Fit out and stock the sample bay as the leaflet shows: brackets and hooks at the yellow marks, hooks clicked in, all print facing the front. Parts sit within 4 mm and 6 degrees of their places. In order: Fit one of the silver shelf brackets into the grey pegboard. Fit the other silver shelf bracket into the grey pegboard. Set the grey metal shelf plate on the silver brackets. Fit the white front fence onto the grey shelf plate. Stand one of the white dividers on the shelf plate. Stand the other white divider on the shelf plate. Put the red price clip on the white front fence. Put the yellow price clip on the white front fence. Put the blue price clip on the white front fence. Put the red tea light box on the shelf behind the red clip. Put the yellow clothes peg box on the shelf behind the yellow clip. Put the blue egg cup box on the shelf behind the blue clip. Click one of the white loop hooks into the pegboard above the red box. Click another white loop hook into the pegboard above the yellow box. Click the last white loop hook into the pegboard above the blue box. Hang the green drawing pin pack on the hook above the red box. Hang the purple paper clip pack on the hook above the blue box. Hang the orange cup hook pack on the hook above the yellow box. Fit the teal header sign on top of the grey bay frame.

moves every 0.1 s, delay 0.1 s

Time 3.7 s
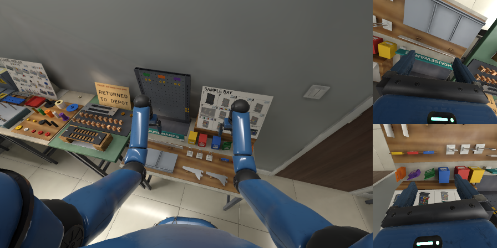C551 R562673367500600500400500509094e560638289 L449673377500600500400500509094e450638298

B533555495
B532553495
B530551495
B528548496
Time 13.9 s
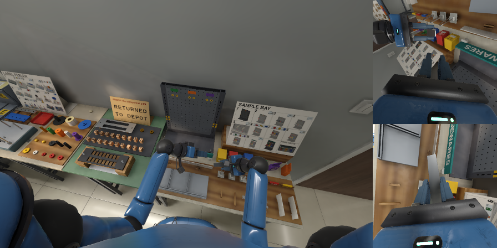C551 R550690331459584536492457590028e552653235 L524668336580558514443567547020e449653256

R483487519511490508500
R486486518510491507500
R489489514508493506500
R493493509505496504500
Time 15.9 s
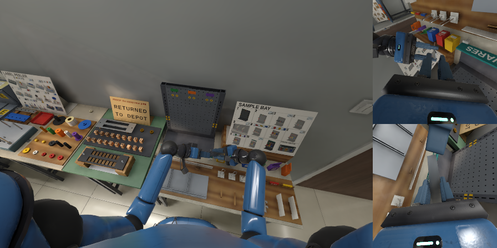C551 R540681344436564543482434573028e555653243 L529672337580558515442567547020e449653257

L510507502
L506504501
L502501500
hold
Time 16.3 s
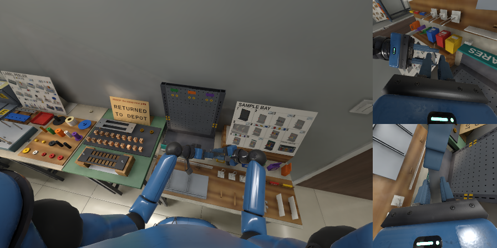C551 R540681344436564543482434573028e554653243 L533675338580558516442567547020e450653258

hold
L500500500500500500480
hold
hold
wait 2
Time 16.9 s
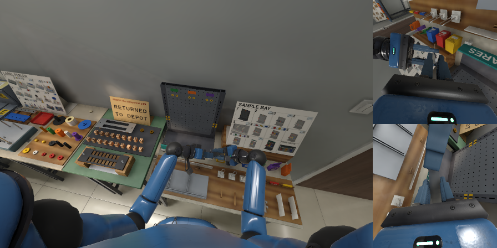C551 R540681344436564543482434573028e554653243 L533676338580558516442567547007e450653258

hold
hold
hold
R500500500500500500515
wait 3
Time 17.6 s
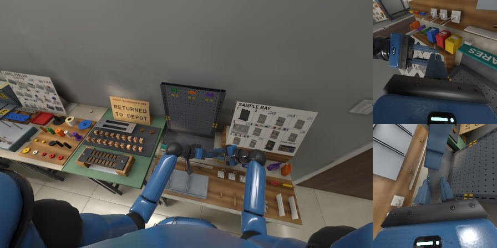C551 R540681344436564543482434573027e554653243 L533676338580558516442567547002e450653258

hold
hold
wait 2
R508492494
R516484489 L498500501
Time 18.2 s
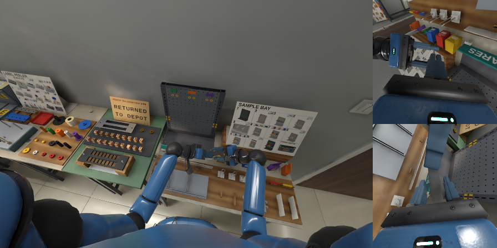C551 R540681344436564543482434573042e554653243 L533676338580558516442567547002e451653258

R523482485499501500500 L491503508503497501500
R527486481497502499500 L484507516506494502500
R531500476492505497500 L475511522509492504500
R533515473488508495500 L468512527511491505500
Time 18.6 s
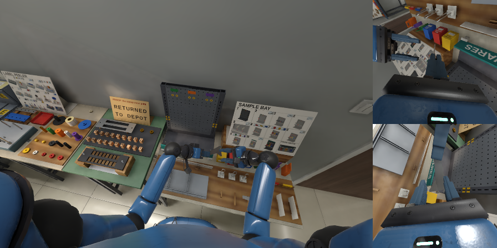C551 R549675337437565543483435574042e554653241 L530677342578559521439564547002e450653257

R532525472486509495500 L464512528512490506500
R530530473485510494500 L462511527513489507500
R531532472485511494500 L460509525513489507500
R532531471486511494500 L459508524512490507500
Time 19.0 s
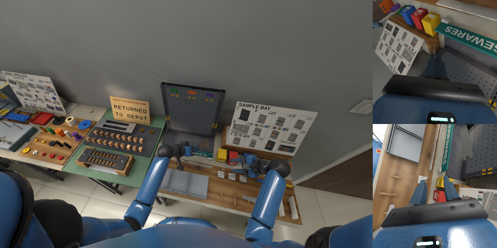C551 R563684325448577536490452587042e552653238 L515683354568559543427549547002e448653254

R534531470486511493500 L458506523512490507500
R535531469485511493500 L457504522512490507500
R535532468485511493500 L457503523511489508500
R534531467486511493500 L457502524511489508500
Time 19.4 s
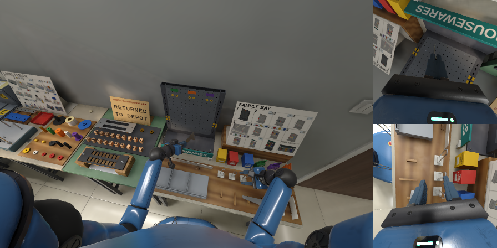C551 R575696314459587528501470595042e550653236 L499685363556557560417535544002e446653250

R532529466486510494500 L457501525512490509500
R530527466486510494500 L456501526511490509500
R524522471488508495500 L457500527510490509500
R516516478491506496500 L460500525510491509500
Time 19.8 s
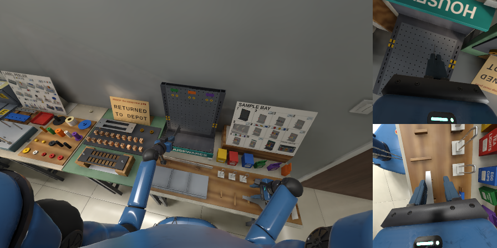C551 R591710297470595513517492598042e549653236 L478687376537550579407515533002e446653250

R509509488494503497500 L469500519508493507500
L479499512505495504500
L487499507503497503500
R500500499 L493500504502498502500
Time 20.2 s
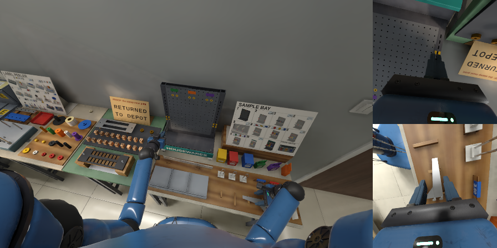C551 R595715291474596506522500598042e550653236 L464687384523544587403503524002e446653253

L496499502
L497499501
L498499501
hold
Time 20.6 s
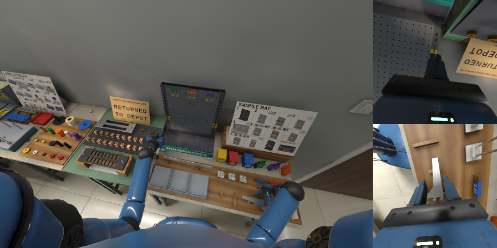C551 R595715291475597506522500598042e549653237 L462687386521543588403500523002e446653254

hold
hold
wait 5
L500499501500499501500
L501499503
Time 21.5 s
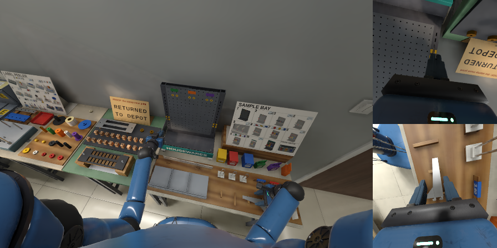C551 R595715291475597505522500598042e550653236 L461687386521543588403500523002e446653255

L502499505
L502500505
L501500505500499500500
L501499505
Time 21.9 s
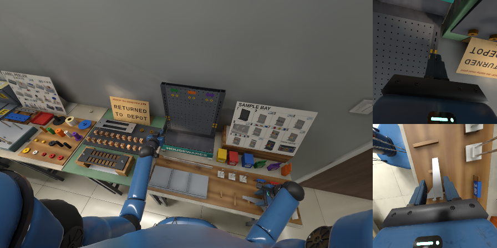C551 R595715291475597506522500598042e550653237 L462687388519543588402500522002e447653256

L502499505
L502499505
L501499505
L501500506
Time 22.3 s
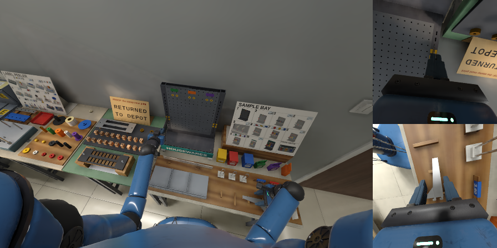C551 R595715291475597506522500598042e550653237 L463687390519543588402500521002e447653259

L501500505
L501499505
L500501503500500500500
L500504501
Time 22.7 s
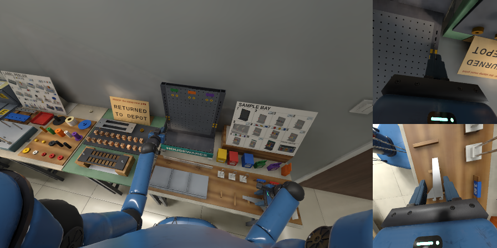C551 R595715291475597505522500598042e550653236 L463687392519543588402500521002e447653261

L500505501
L500504500
hold
hold
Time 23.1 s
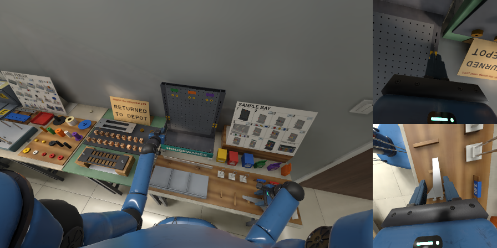C551 R595715291475597506522500598042e550653237 L463689393519543588402500521002e447653262

hold
L499500500500500500518
hold
hold
L500500500
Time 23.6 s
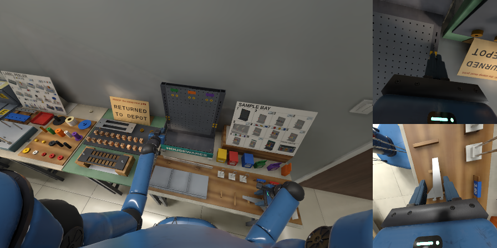C551 R595715291475597506522500598042e550653237 L463689393519543588402500521011e447653262

hold
hold
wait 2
R501510501
R501520502500501500500
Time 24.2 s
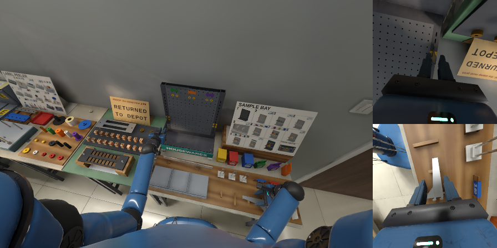C551 R595715291475597506522500598042e550653237 L463689393519543588402500521020e447653262

R501523501
R501522500
R501518500
R500513500
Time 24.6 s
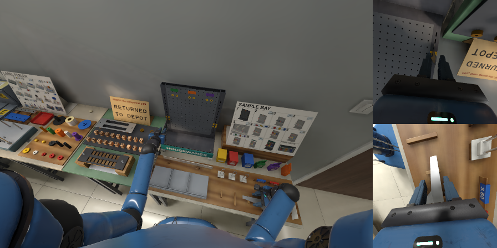C551 R596723292474596506522500597042e551653238 L463689393519543588402500521020e447653262

R500507500
hold
hold
R500499500500500500460
R500500500500500500460
